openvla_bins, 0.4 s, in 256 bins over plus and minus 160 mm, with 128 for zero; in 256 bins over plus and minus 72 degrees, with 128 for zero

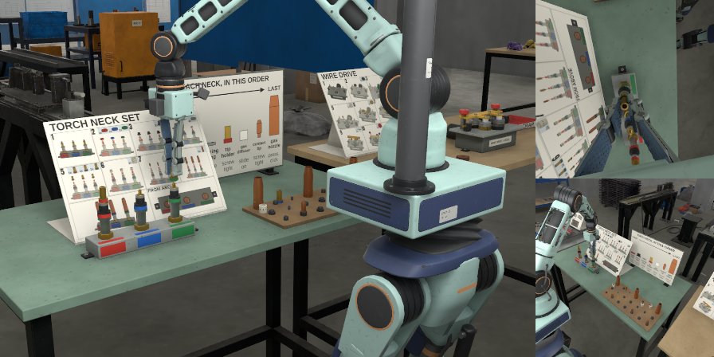R -221 -28 1604, 0 96 27, 70 20 -69, 13. Base. Camera 586, 0 -96 -28

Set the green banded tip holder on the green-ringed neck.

128 134 130 128 128 128 0 128 128 128
